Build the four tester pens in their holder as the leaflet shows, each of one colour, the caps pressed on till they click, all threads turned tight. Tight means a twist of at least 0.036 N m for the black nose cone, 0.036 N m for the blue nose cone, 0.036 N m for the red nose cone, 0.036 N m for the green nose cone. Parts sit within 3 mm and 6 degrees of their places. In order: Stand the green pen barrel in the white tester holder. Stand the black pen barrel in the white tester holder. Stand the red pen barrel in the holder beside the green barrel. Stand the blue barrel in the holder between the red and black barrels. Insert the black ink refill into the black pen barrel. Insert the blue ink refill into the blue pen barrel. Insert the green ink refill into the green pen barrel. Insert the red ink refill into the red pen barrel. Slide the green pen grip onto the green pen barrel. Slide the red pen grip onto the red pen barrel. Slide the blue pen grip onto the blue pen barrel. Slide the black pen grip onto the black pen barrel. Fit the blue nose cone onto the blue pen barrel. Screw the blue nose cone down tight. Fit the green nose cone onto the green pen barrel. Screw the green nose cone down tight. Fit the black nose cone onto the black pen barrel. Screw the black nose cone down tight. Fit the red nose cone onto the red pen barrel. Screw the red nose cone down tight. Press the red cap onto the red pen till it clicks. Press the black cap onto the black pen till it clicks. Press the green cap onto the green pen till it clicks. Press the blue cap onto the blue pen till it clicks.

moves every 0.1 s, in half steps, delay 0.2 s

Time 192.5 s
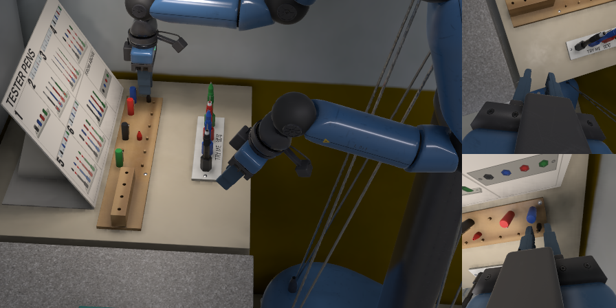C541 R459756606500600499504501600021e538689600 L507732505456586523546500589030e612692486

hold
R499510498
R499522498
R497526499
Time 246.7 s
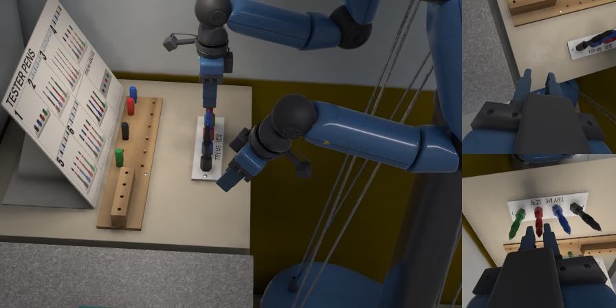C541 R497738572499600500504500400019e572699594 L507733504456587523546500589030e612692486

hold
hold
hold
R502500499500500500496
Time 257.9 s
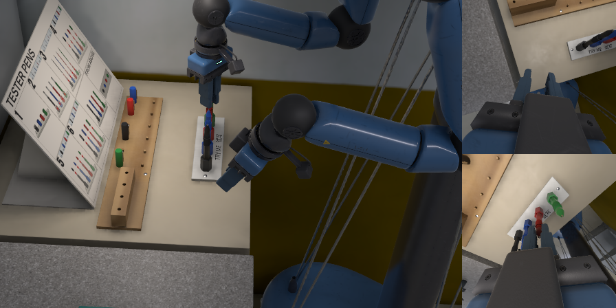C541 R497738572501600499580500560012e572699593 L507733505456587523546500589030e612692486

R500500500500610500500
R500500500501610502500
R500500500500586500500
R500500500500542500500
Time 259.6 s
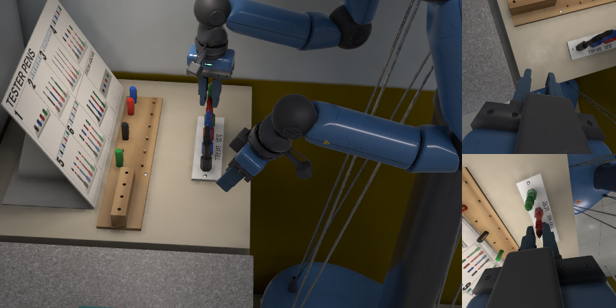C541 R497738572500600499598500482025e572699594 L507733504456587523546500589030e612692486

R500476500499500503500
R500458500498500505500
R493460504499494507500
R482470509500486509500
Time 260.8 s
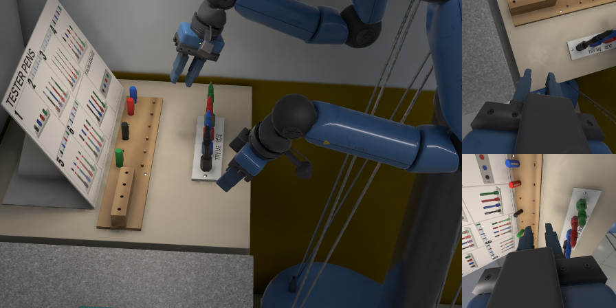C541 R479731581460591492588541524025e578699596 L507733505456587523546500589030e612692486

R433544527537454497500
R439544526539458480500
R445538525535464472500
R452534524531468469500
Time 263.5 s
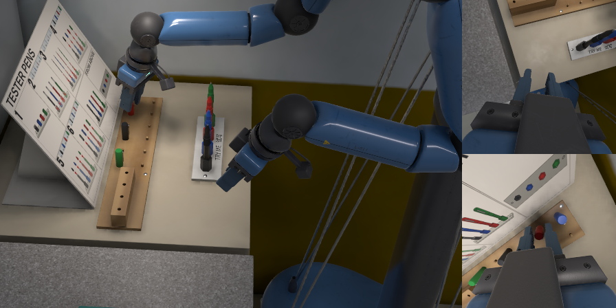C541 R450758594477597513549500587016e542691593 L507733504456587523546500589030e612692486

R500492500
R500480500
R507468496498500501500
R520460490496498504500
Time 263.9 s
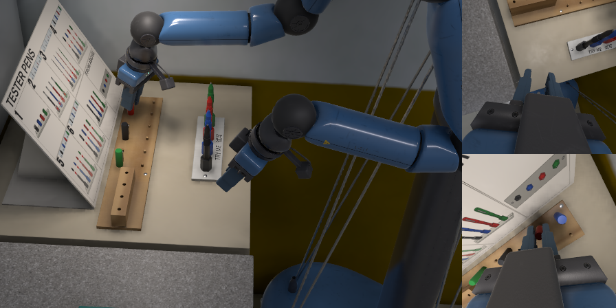C541 R450756594477597513549500587015e543691593 L507733504456587523546500589030e612692486

R537456480489496510500
R554452469478496520500
R568446462475494526500
R574444459475492526500
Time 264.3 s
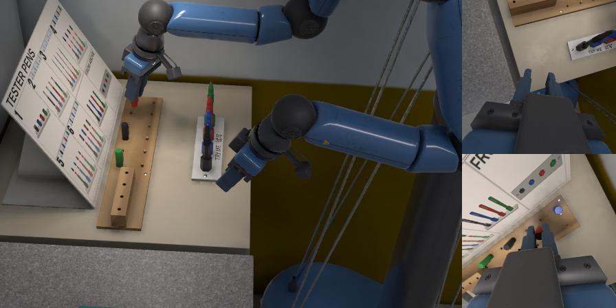C541 R454749591473596508547506588015e550694593 L507733504456587523546500589030e612692486

R576446460483496515500
R576448460496500502500
R579452461513502487500
R582458464525506474500
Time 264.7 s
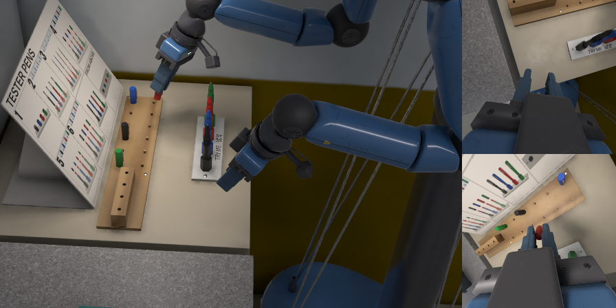C541 R472735582458590491541528587015e576699595 L507732505456586523546500589030e612692486

R579466470526508471500
R570478474520506477500
R554488482513504485500
R536494491
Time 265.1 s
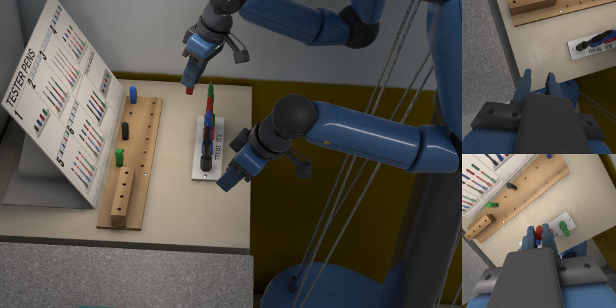C541 R490726574472596508547506588015e576699594 L507733504456587523546500589030e612692486

R521498497
R508500498502500499500
R502502499
hold
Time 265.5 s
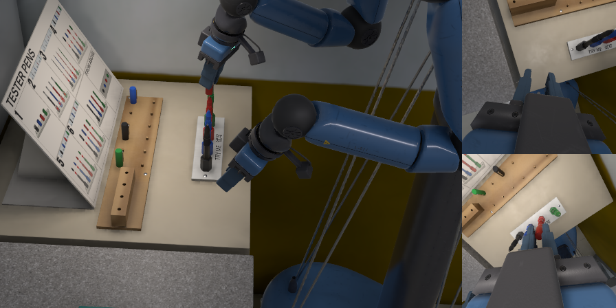C541 R497725573477597512549501587015e578699595 L507733505456587523546500589030e612692486

R500500500
R500502500
R500506500
R500512500
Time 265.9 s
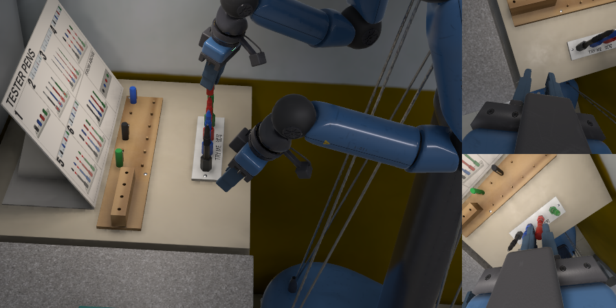C541 R497725572477597513549500587015e578699595 L507733504456587523546500589030e612692486

R500518500
R500524500
R500526500
R500524500
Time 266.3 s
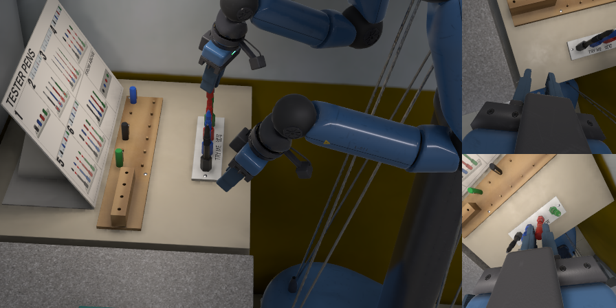C541 R497729572477597513549500587015e579699595 L507733505456587523546500589030e612692486

R502520499
R500516500
R500514500
R500512500
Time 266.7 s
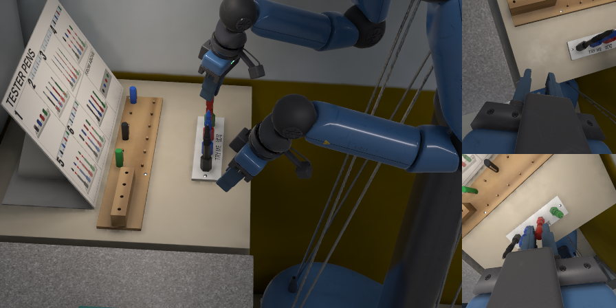C541 R497734572477597513549500587015e581699596 L507733504456587523546500589030e612692486

R500510500
R500512500
R500514500
R500510500
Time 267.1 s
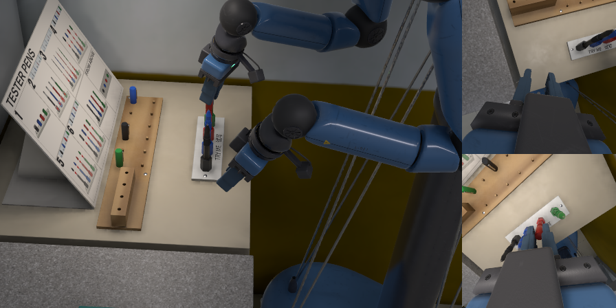C541 R497735572477596513549500587015e581699596 L507733504456586523546500589030e612692486

R501504502
R498502501
R498500501
hold
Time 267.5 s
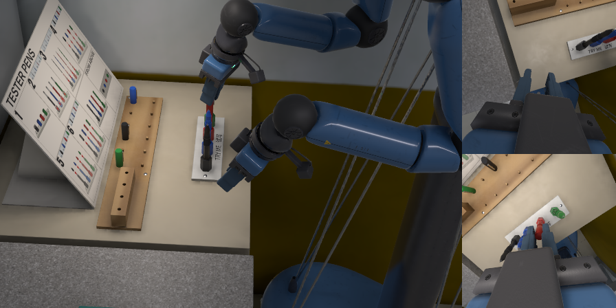C541 R497735572477596513549500587015e581699596 L507733504456587523546500589030e612692486

hold
hold
R500502500500500500510
hold
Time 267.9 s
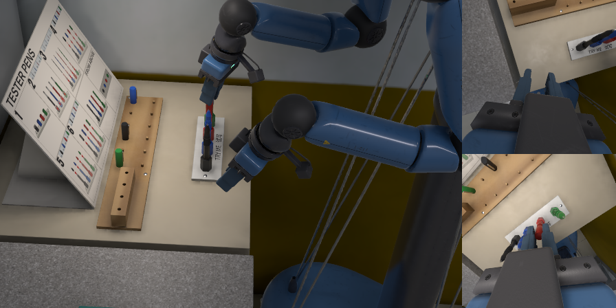C541 R497735572477597513549500587015e581699596 L507733504456587523546500589030e612692486

hold
hold
hold
hold
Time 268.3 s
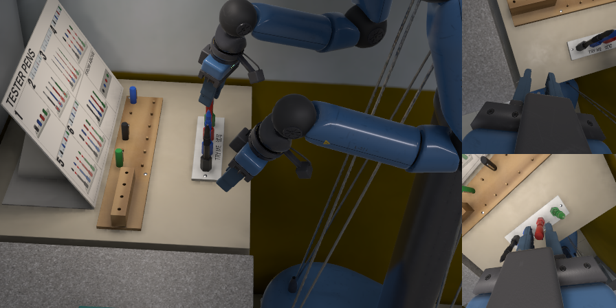C541 R497736572477597513549500587025e581699596 L507733504456587523546500589030e612692486

R502488499
R500470500
R497460499500498500500
R494462501500496500500
R478476500500492500500
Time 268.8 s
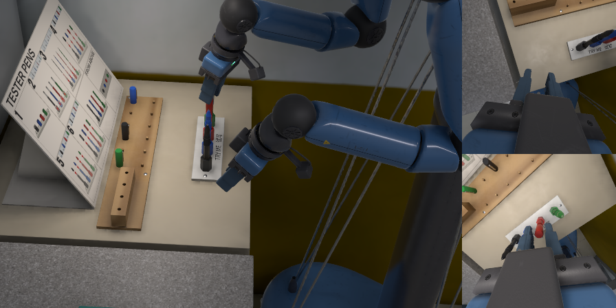C541 R497731572477597513548500588025e579699595 L507733504456587523546500589030e612692486

R453490499500488500500
R432512498500482500500
R415536495500476500500
R406550495500474500500
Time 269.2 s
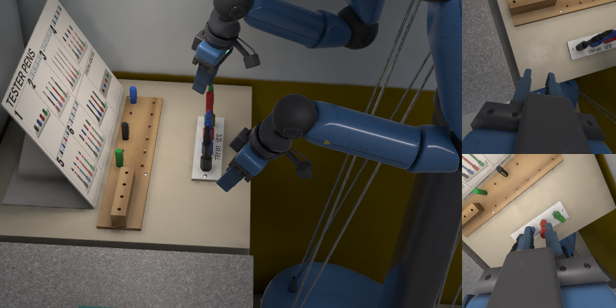C541 R491727572476597511543500590025e574699593 L507733504456586523546500589030e612692486

R404556496500472500500
R407556497500472500500
R411552497501474502500
R422544496499478503500
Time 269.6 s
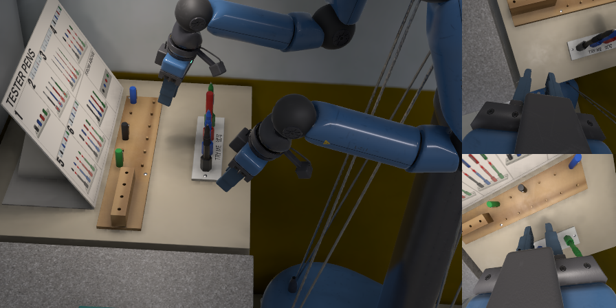C541 R469739571475597506522500598025e557696589 L507733504456587523546500589030e612692486

R436536496499482503500
R454528496501486502500
R470520497500492500500
R482510500498496501500
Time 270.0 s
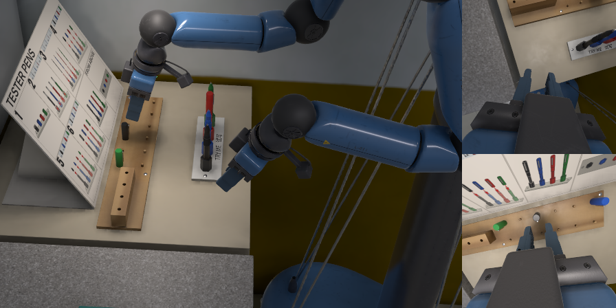C541 R452748571474597502506500600025e544691587 L507733504456587523546500589030e612692486

hold
hold
hold
hold
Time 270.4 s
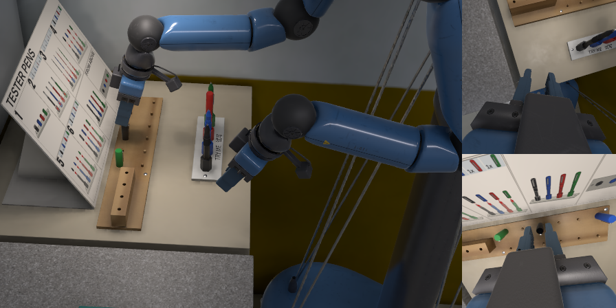C541 R449750570474597501504500600025e542690587 L507733504456587523546500589030e612692486

R500512500
R500524500
R500528500
R500526500
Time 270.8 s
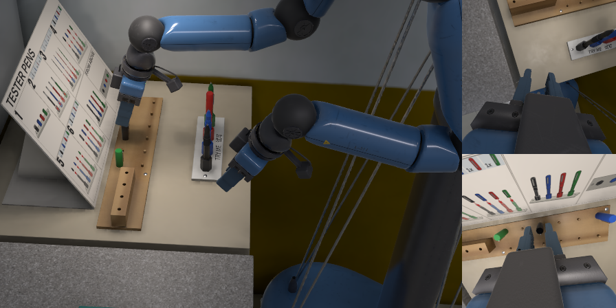C541 R449751570474597501503500600025e542690587 L507733504456587523546500589030e612692486

R500520500
R500512500
hold
R500500500
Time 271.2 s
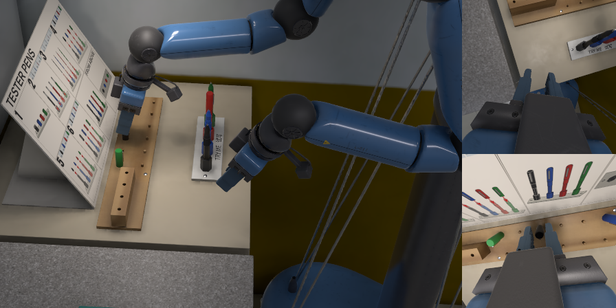C541 R449757570474597501504500600025e542690587 L507733504456587523546500589030e612692486

hold
hold
R500500500500500500475
hold
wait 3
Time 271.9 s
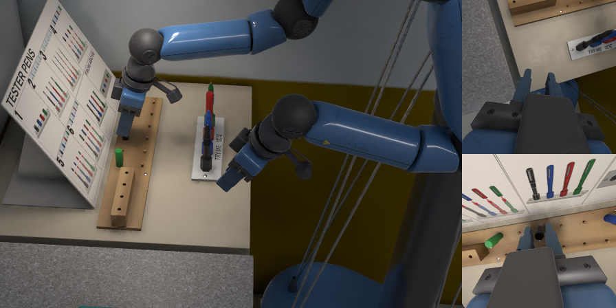C541 R449758570474597501504500600016e542690587 L507733504456587523546500589030e612692486

hold
R500492500
R500478500
R510468497
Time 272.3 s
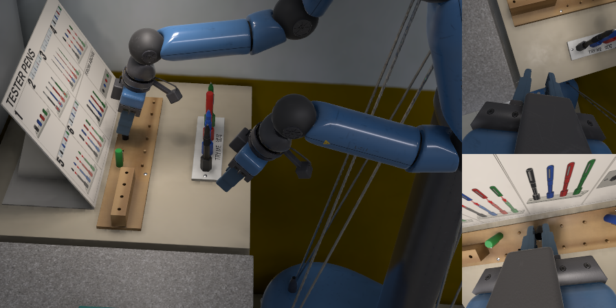C541 R449757570474597501504500600015e542690587 L507733504456587523546500589030e612692486

R524462490
R541458480
R560452468
R574448464
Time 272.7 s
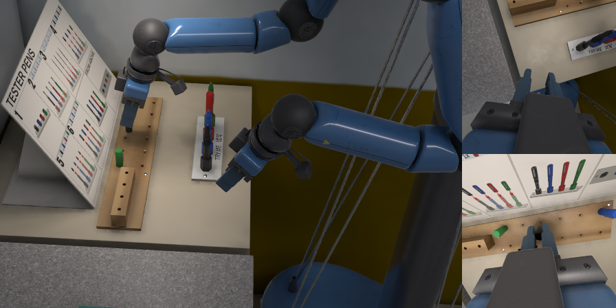C541 R454749568474596501504500600015e547692587 L507733505456587523546500589030e612692486

R579448461
R581450460
R581450460
R581450460
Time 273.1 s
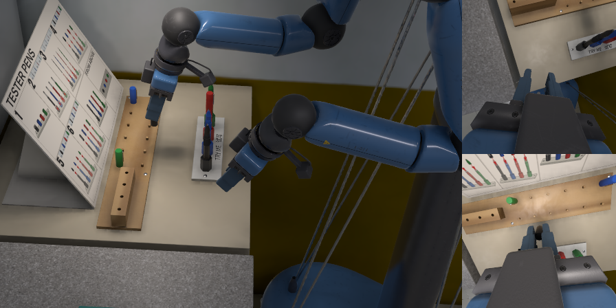C541 R471737560473596501504500600015e560697588 L507733504456587523546500589030e612692486

R580450458
R573456462
R563468469
R547484477
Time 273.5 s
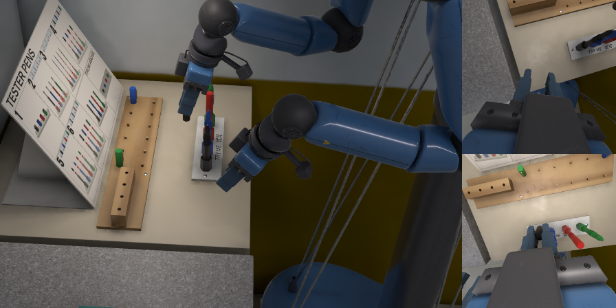C541 R488726551473596501504500600015e568698589 L507733504456587523546500589030e612692486

R529500486
R514508493
hold
hold
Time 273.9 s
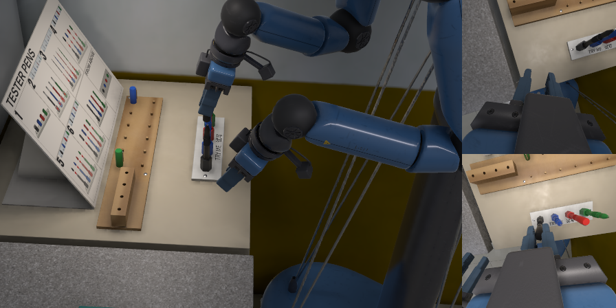C541 R496725548474597501504500600015e572699590 L507733504456587523546500589030e612692486

hold
R501504497
R501510497
R499516498
R500520500
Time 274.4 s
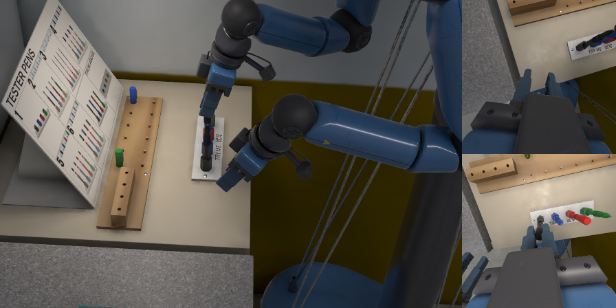C541 R496726547474597501504500600015e572699590 L507733504456587523546500589030e612692486

R500524500
R500526500
R500522500
R501518502
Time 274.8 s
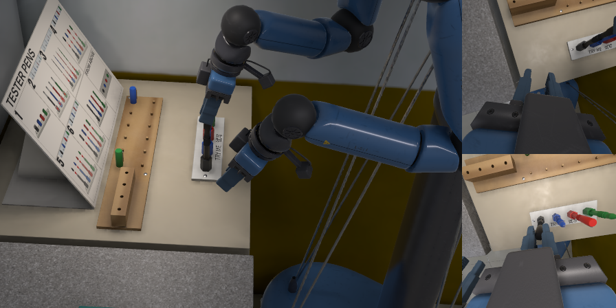C541 R496730547474597501504500600015e573699590 L507733504456587523546500589030e612692486

R500516500
R500514500
R500512500
R502512499
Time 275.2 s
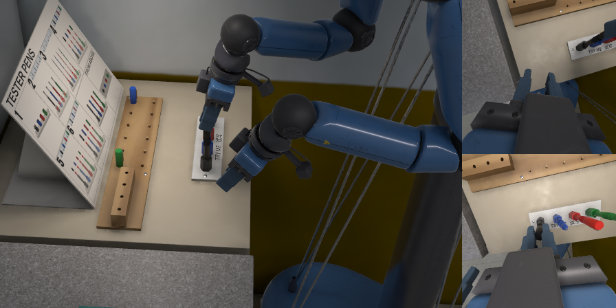C541 R496735547474597501504500600015e574699591 L507733504456587523546500589030e612692486

R503514501
hold
R498508501
R498502501
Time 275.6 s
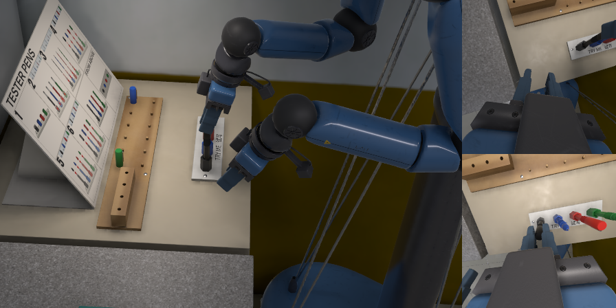C541 R496735547473596501504500600015e574699591 L507732505455586523546500589030e612692486

hold
hold
hold
R500500500
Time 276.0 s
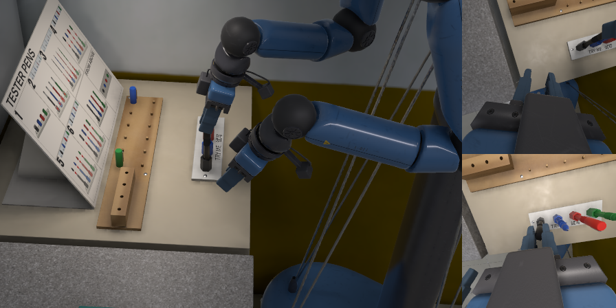C541 R496735547474597501504500600015e574699591 L507733504456587523546500589030e612692486

hold
R500500500
hold
R500500500500500500510
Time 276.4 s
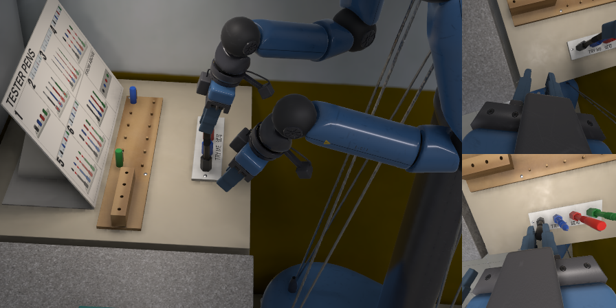C541 R496735547474597501504500600015e574699591 L507733504456587523546500589030e612692486

hold
hold
hold
hold
hold
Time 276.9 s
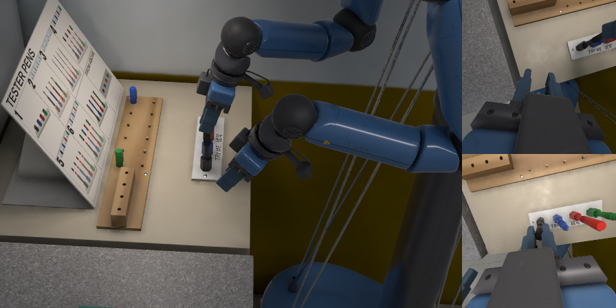C541 R496735547474597501504500600019e574699591 L507733504456587523546500589030e612692486

R500498500
R500484500
R499466498
R487458500
